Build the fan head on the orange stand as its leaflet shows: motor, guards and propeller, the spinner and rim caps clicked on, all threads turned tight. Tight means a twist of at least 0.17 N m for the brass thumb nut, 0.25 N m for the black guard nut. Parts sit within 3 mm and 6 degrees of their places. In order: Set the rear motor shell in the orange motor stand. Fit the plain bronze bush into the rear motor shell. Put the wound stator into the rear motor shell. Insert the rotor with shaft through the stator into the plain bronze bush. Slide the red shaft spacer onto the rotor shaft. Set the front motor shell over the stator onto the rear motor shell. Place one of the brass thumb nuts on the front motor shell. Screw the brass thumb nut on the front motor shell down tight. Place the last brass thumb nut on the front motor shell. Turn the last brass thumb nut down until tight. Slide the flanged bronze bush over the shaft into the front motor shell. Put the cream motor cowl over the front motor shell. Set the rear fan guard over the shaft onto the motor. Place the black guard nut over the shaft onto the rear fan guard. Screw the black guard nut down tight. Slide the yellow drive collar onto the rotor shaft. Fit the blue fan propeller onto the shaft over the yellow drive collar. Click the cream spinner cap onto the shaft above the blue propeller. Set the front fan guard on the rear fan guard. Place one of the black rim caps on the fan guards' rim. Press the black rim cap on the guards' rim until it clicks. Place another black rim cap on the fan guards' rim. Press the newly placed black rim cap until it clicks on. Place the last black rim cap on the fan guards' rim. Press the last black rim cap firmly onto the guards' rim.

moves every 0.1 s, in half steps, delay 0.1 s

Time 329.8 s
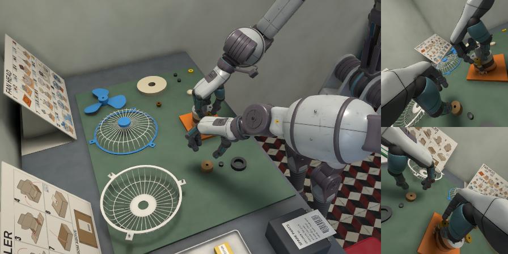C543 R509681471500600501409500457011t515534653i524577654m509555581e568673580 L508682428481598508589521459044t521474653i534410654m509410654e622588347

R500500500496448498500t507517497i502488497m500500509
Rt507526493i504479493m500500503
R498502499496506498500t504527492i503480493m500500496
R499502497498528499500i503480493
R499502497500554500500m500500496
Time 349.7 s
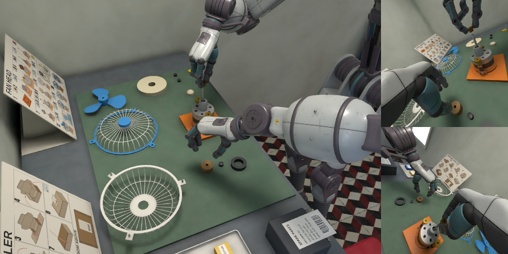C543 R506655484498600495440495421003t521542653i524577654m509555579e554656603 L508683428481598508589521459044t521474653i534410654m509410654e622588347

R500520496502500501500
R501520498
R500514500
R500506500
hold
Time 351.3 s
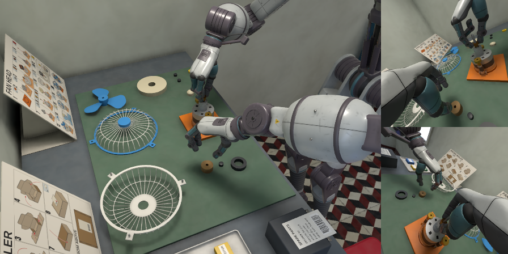C543 R506669483497600497440495420003t521542653i524577654m509555579e561659605 L508682428481598508589521459044t521474653i534410654m509410654e622588347

R500504500499500497500
R500508500
hold
R500504500
hold
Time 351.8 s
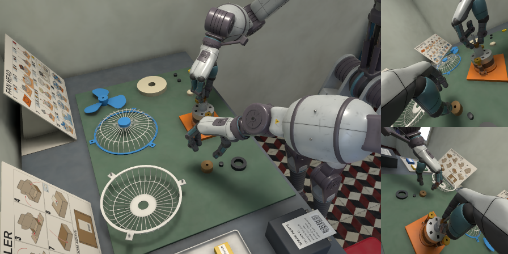C543 R506671483498600496440496420003t521542653i524577654m509555579e561660605 L508683428481598508589521459044t521474653i534410654m509410654e622588347

R501502498
hold
R502500501
hold
R499502502
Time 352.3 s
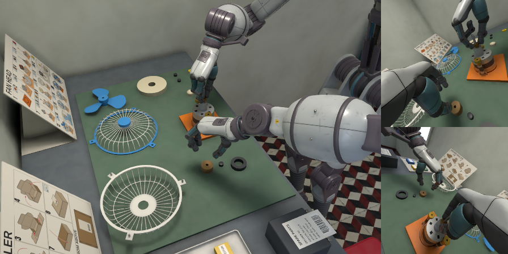C543 R506671483498600496440496420003t521542652i524577654m509555579e561660605 L508683428481598508589521459044t521474653i534410654m509410654e622588347

hold
hold
R498500499t503510497
hold
R499502497
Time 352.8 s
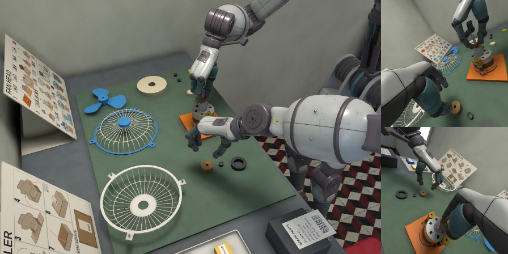C543 R505671483498600496440496420003t522542653i524576654m509555579e561660605 L508683428481598508589521459044t521474653i534410654m509410654e622588347

hold
R501502498
R503502499
hold
R502502501
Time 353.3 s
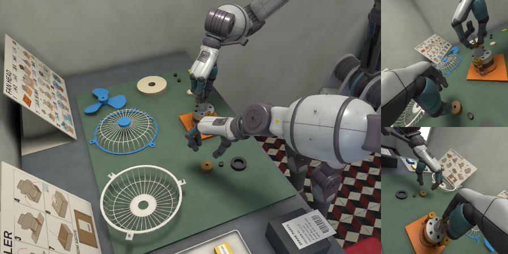C543 R506671482498600496440496420003t522542652i524576654m509555579e561660605 L508683428481598508589521459044t521474653i534410654m509410654e622588347

hold
hold
R500502500
hold
R500504500
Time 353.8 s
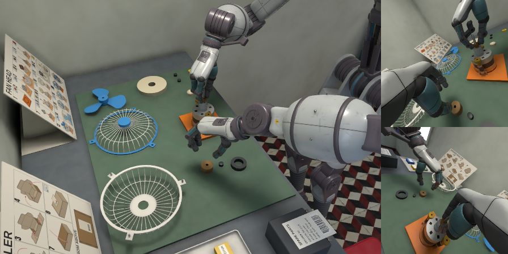C543 R506671483498600496440496420003t522542652i524576654m509555579e561660605 L508683428481598508589521459044t521474653i534410654m509410654e622588347

R500506500
hold
hold
R500498500
R500492500
hold
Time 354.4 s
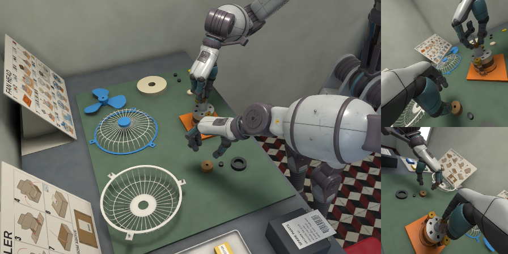C543 R506671483498600496440496420003t522542652i524576654m509555579e561660605 L508683428481598508589521459044t521474653i534410654m509410654e622588347

hold
hold
Rt500511497
hold
hold
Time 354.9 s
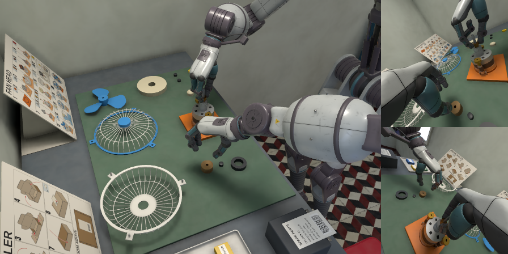C543 R506670483498600496440496420003t522542653i524576654m509555579e561659605 L508682428481598508589521459044t521474653i534410654m509410654e622588347

R498500499502500501500
R498500499504500502500
R500502500
R500504500
hold
